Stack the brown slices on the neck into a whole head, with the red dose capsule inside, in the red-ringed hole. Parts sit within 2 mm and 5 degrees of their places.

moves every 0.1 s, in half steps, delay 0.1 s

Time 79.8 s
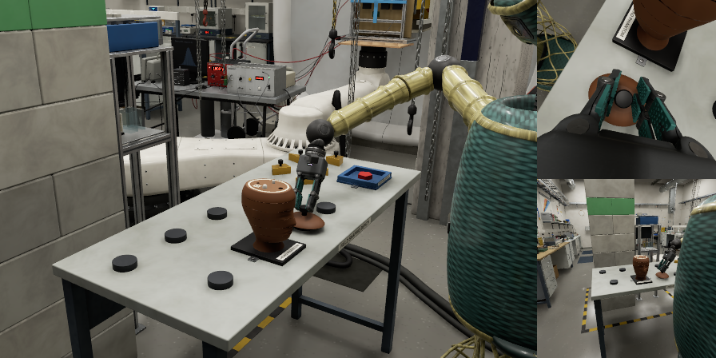C520 R529656610476581447408500540029e648569682

hold
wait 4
R500484497500502500500
R500464497500506500500
R497438497500520500500e528472494
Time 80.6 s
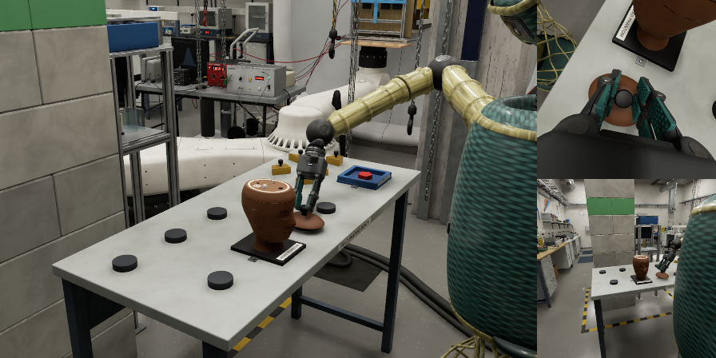C520 R529655610476581447409500541029e649569682

R496420493500536500500e538460490
R493412490500550500500e539454485
R493416487501556499500
R491426486500558500500
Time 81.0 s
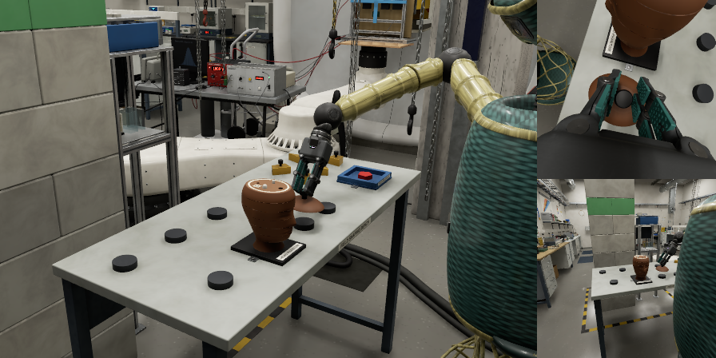C520 R528640609464581454422500562029e656561680

R491434486500558500500
R491438486500556500500
R493442487500556500500
R493448485500556500500
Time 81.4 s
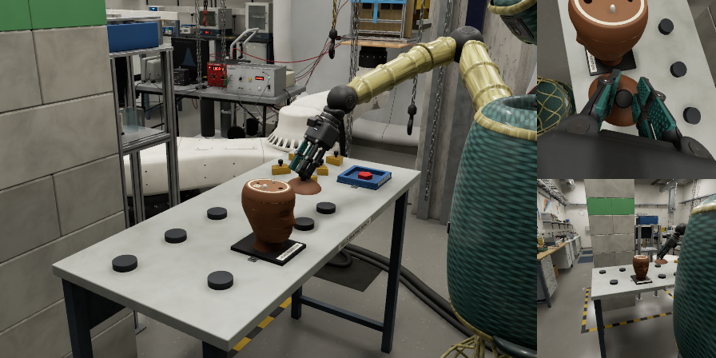C520 R526625606448581473455500589029e659542672

R491450483501554499500e475400437
R493452482501554499500e471442461
R490452482500558500500e463474481
R490450479499564501500e446484487
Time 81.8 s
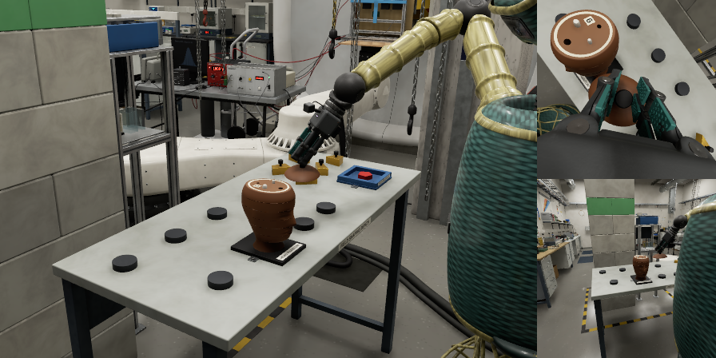C520 R525614603442582497494499600029e655522660

R488446475499568501500e432476478
R488446469500570500500e426442444
R488448466500568500500e425412410
R488450463501568501500e426404392
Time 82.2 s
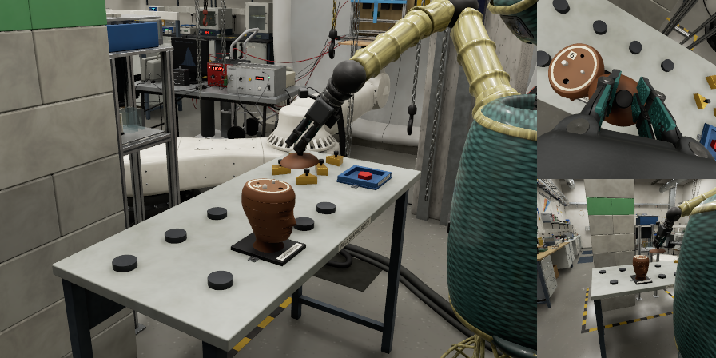C520 R523603598448581525542500591029e642515653

R488452461500568500500
R487458459500568500500
R485460455500568500500
R484464448500568500500
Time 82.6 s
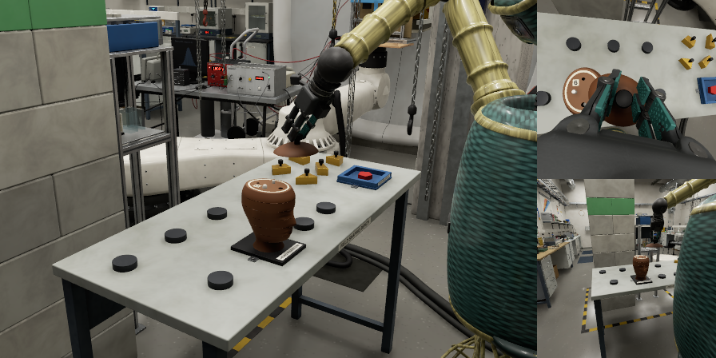C520 R520593590466581548581500558029e626496630

R481478439500568500500
R478496434500566500500
R479524438500564500500
R485552449500560500500
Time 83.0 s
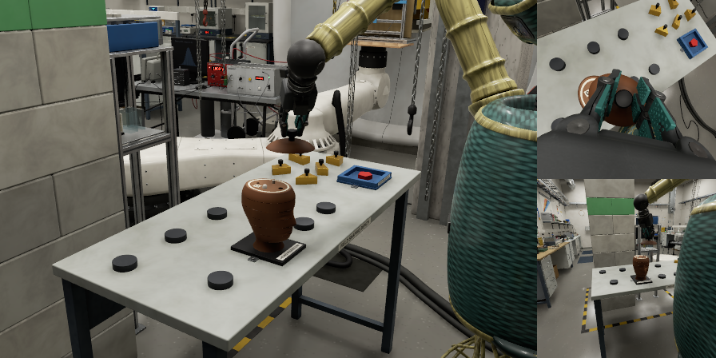C520 R516589578494581558599500511029e609487604

R491566466500550500500
R496566482500538500500e440516450
R500554492500524500500e460512464
R501536496499512501500
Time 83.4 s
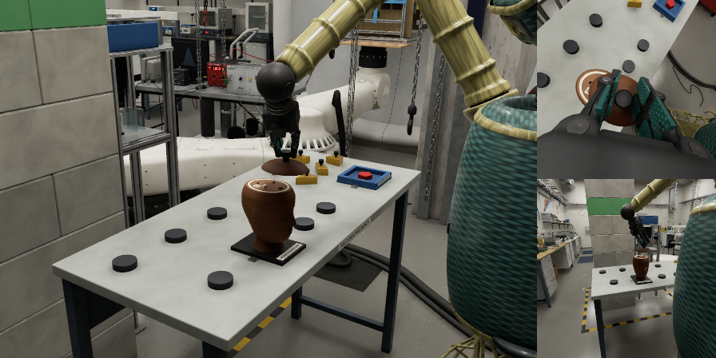C520 R514602570517581556596499473029e591490589

R500522497
R500514500
R500508500
hold
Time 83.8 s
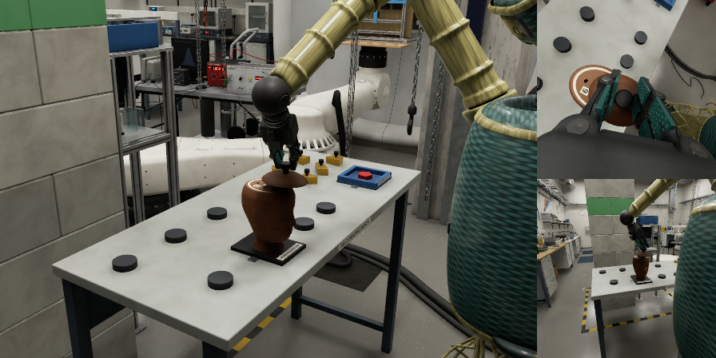C520 R514608569519581555595499468029e587492587

hold
hold
hold
hold
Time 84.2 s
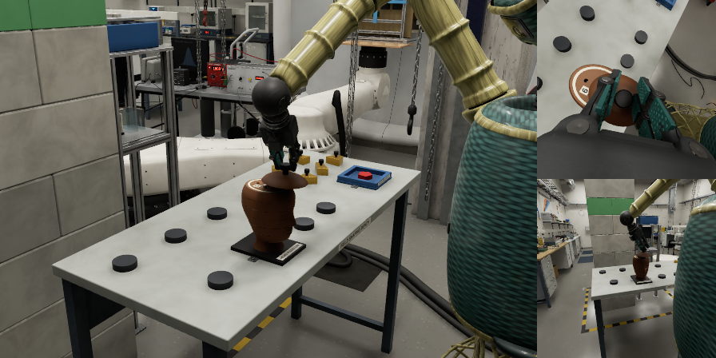C520 R514608569519581555595499468029e587492587

hold
R492500506
R482502513
R473504519
R469504520
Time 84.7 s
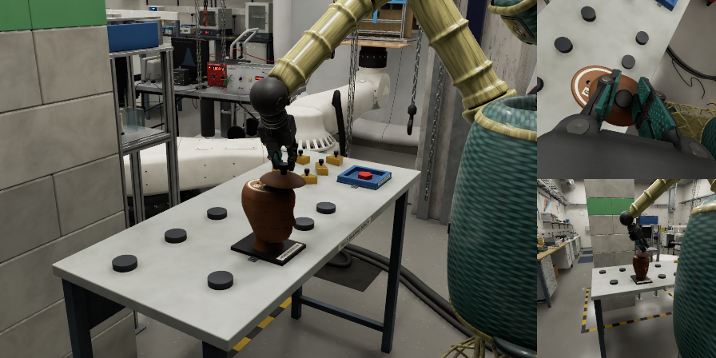C520 R512608570519581555595499468029e586492588

R471504519
R472504517501498501500
R478504514
R485502510
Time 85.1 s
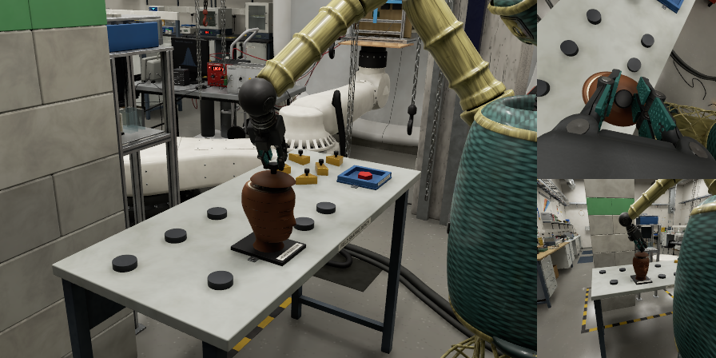C520 R505610575519581555595499468029e583495589

R493506504
R500510500
R501510499
R501510499
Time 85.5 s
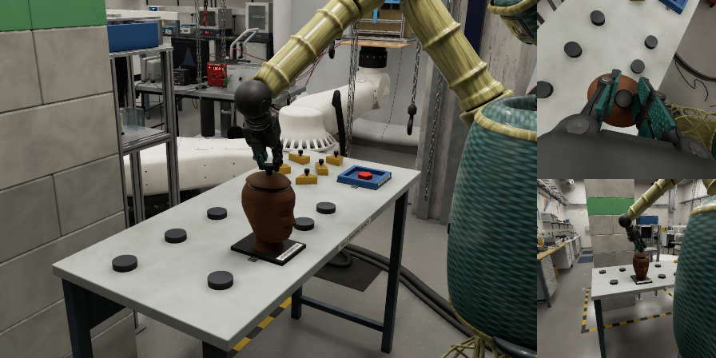C520 R503611576519581556595500468029e581496589

R501510499
R500508500
R500504500
hold
